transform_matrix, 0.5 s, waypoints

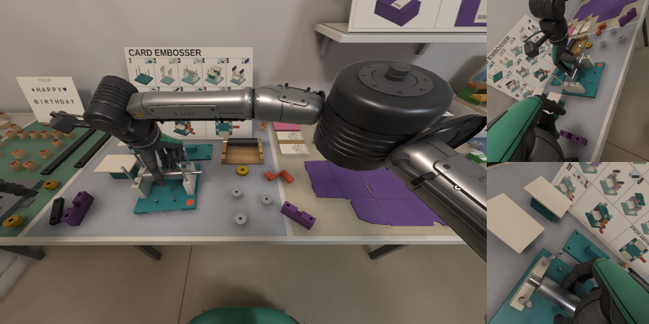R 466 202 60, -26 -2 -96, 96 6 -26, 36, tips 14 21 124, 24 72 125, 6 72 125, -10 41 60, -22 40 54. L 309 402 152, 0 0 -100, -80 60 0, 69, tips 15 10 123, 15 -104 124, 6 -44 74, -10 -40 66, -22 -39 60. Base. Head 0 32. Camera 198 0 388, 69 0 -72, 0 -100 0
right matrix: -0.058 0.963 -0.264 0.466 0.998 0.055 -0.019 0.202 -0.003 -0.265 -0.964 0.060; gripper: 0.036; thumb: 0.014 0.021 0.124; index: 0.024 0.072 0.125; middle: 0.006 0.072 0.125; ring: -0.010 0.041 0.060; little: -0.022 0.040 0.054
left matrix: -0.605 -0.796 -0.005 0.309 -0.796 0.605 -0.005 0.402 0.007 0.001 -1.000 0.152; gripper: 0.069; thumb: 0.015 0.010 0.123; index: 0.015 -0.104 0.124; middle: 0.006 -0.044 0.074; ring: -0.010 -0.040 0.066; little: -0.022 -0.039 0.060
base: 0.000 0.000 0.000
head: -0.001 0.553

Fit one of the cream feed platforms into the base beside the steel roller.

right matrix: -0.070 0.961 -0.267 0.466 0.998 0.066 -0.023 0.202 -0.005 -0.268 -0.964 0.130; gripper: 0.037; thumb: 0.015 0.021 0.124; ring: -0.010 0.040 0.065; little: -0.021 0.039 0.058
left matrix: -0.688 -0.726 -0.005 0.334 -0.726 0.688 -0.005 0.397 0.008 0.000 -1.000 0.147; ring: -0.010 -0.041 0.066; little: -0.021 -0.039 0.059
head: 0.001 0.553
